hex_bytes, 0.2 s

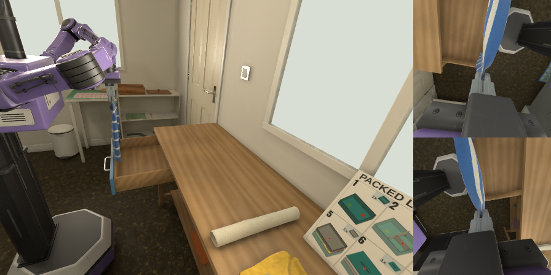R -425 245 862, 0 100 0, 92 0 40, 4. L -497 246 1025, -1 100 0, -92 0 -40, 5. Base. Camera 1357, 4 43 90, 100 -9 0

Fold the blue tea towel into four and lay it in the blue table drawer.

809863A267FA7FC81FF017FD78DA1F800800800F44800800800
